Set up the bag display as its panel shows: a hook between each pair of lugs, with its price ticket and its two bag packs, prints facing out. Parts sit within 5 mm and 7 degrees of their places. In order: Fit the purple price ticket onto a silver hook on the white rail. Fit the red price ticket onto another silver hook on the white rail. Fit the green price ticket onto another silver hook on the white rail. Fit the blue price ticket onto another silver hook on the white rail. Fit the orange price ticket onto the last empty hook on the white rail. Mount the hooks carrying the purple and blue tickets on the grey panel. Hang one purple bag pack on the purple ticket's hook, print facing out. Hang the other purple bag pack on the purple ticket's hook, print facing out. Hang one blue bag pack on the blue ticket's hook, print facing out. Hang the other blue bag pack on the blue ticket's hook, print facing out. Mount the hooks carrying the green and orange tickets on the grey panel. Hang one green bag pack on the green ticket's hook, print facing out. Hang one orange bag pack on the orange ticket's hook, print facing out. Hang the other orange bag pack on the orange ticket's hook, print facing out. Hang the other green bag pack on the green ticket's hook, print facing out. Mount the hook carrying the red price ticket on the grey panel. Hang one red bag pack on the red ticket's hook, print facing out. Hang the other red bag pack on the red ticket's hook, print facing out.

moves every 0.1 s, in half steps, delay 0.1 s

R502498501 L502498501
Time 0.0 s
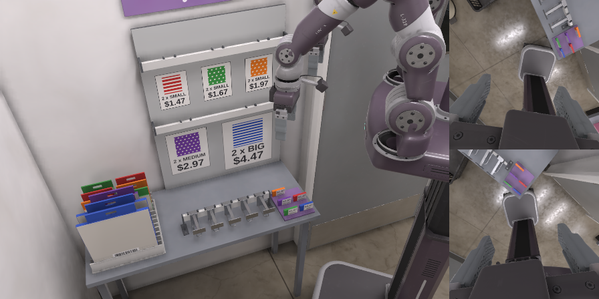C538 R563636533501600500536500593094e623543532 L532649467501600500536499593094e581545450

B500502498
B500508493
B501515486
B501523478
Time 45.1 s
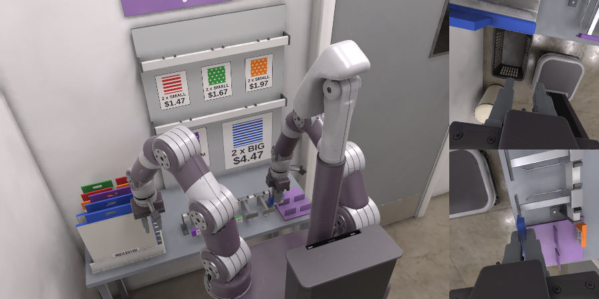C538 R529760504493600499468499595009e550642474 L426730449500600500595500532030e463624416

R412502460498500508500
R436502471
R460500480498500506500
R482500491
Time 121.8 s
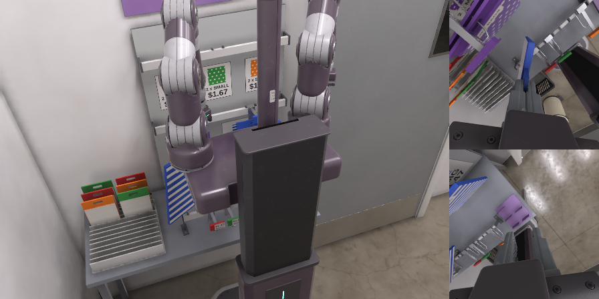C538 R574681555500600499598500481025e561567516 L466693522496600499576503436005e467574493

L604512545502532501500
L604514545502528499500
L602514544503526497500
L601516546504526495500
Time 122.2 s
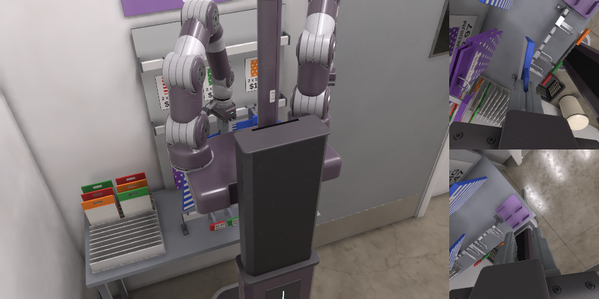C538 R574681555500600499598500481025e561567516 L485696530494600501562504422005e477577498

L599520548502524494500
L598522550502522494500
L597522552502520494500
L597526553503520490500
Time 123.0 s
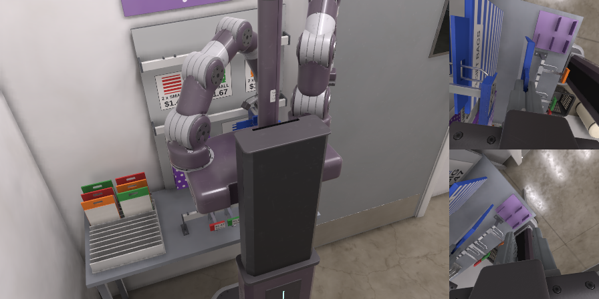C538 R574681555500600499598500481025e561567516 L526706550504600502535501406005e498596512

L534510520502506494500
L514504508
hold
hold
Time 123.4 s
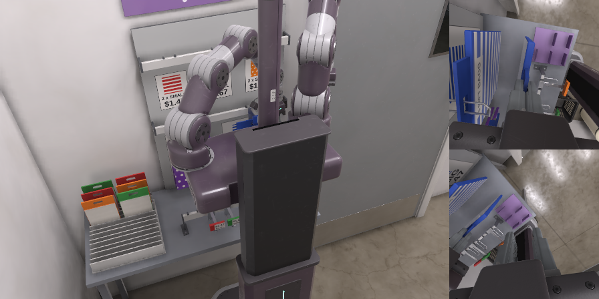C538 R574681555500600499598500481025e561567516 L535709555508600502530500404005e501602515

hold
hold
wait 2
L497496497
hold
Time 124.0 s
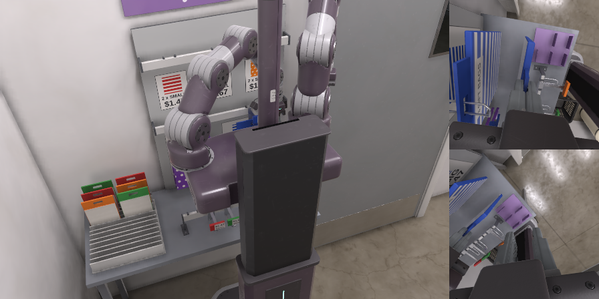C538 R574681555500600499598500481025e561567516 L535709556508600502530500405005e501602515

hold
hold
L494500507
L490500520
L484500533
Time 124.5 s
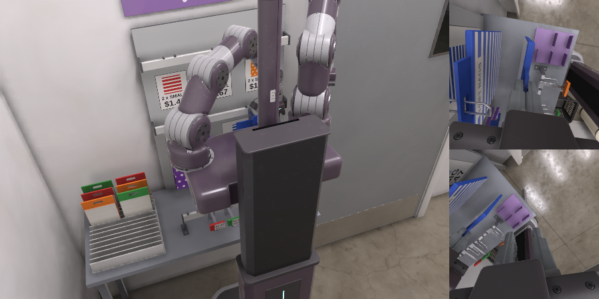C538 R574681555500600499598500481025e561567516 L534709557508600502530500405005e501603516

L482502541500500500500
L481502542
L481504542
L484504539
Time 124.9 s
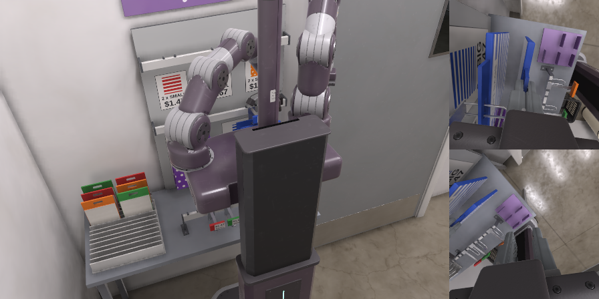C538 R574681555500600499598500481025e561567516 L531710566508600502530499405005e498607521

L486504533
L490506520
L494508507
L498506499
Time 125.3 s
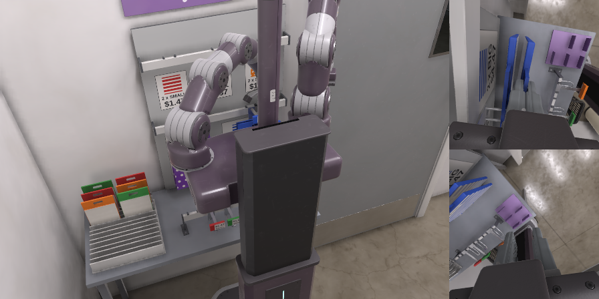C538 R574681555500600499598500481025e561567516 L529712572508600502530499405005e497611523

L499500498
hold
hold
L499498498500500500510
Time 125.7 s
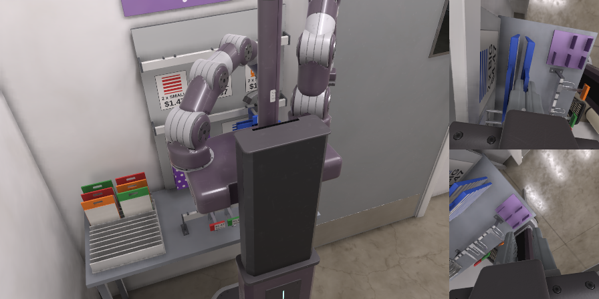C538 R574681555500600499598500481025e561567516 L529713572508600502530499405005e497611524

L499498498500500500505
hold
hold
L499492498
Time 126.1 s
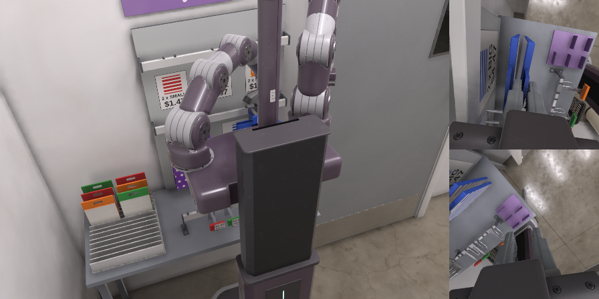C538 R574681555500600499598500481025e561567516 L529713572508600502530499405009e497611524

L499482498
L498474499
L498472501500498500500
L494476507500496500500
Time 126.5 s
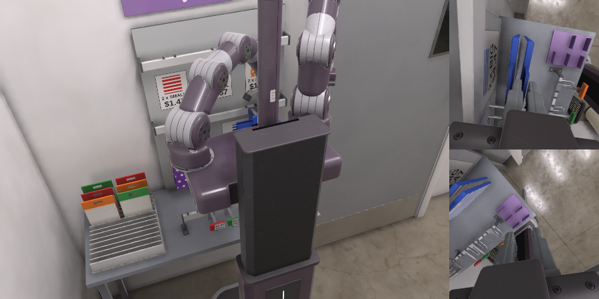C538 R574681555500600499598500481025e561567516 L529708573508600502530499405009e497609523

L492484512500496500500
L494492513500496500528
hold
hold
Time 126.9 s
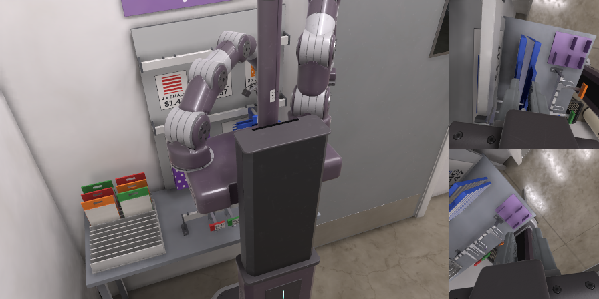C538 R574681555500600499598500481025e561567516 L528706575508600502533499406032e496609524

hold
L499504496
L499514498
L499522498
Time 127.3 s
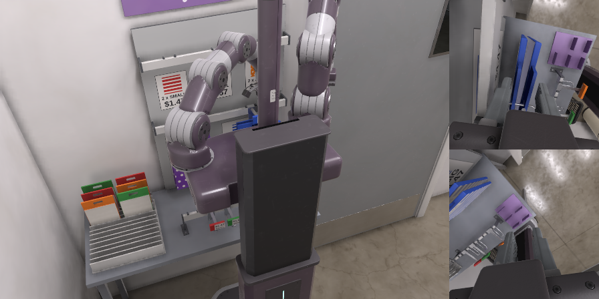C538 R574681555500600499598500481025e561567516 L528707575508600502533499406037e496609524

L498522499
L498516499
hold
L499500498
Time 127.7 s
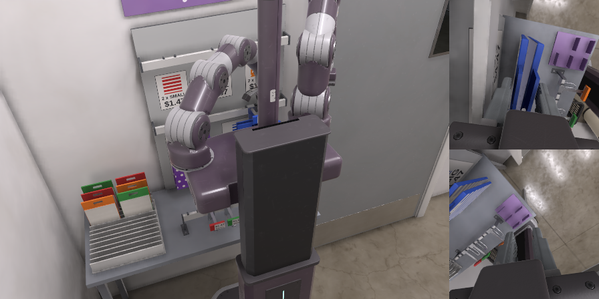C538 R574681555500600499598500481025e561567516 L528712575508600502533499405037e497613525

L499498498501500498479
hold
hold
hold
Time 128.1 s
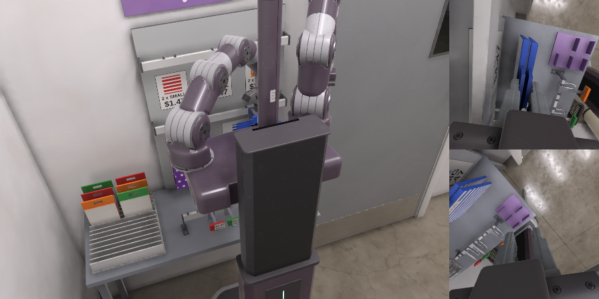C538 R574681555500600499598500481025e561567516 L528712576509600502533499405016e496613525

L499496498502500501512
L502486499
L507474498
L514466496
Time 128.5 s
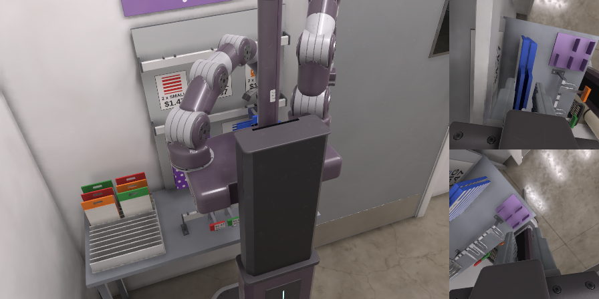C538 R574681555500600499598500481025e561567516 L528709576509600503533500406028e497611524

L516464488
L519474472
L520486454
L527494429
